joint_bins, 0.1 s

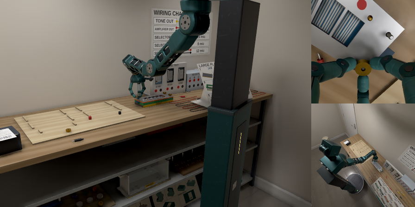R joints 15 42 56 -39 -93 -100, 573 -200 59, 0 1 -100, 16 99 1, 23, tips 0 -21 151, 18 10 152, -16 10 151. Torso joints 743. Base. Camera -476 1026 503, 57 -77 -29, -80 -60 2

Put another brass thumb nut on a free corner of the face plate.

131 119 144 142 145 89 40 128 128 128 129 128 128 128 128 128 128 128 128 128
